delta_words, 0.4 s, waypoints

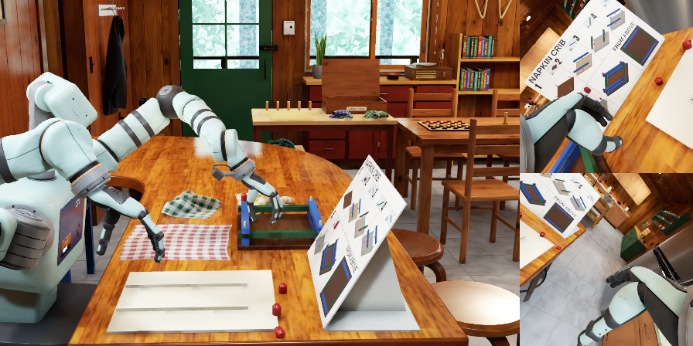R -210 384 1004, 0 100 0, 98 0 -20, 81, tips 13 -10 103, 18 89 104, 3 90 105. L 8 504 1537, 0 100 1, -98 0 22, 28, tips 13 -19 104, 18 -60 105, 3 -60 106. Base. Camera 1626, 0 24 97, 100 0 0

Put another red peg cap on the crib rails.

R near 1 tipaway 0 L right 36 down 40 near 145 cw 9 open 1t500500500i500500500m500500500 B500500500
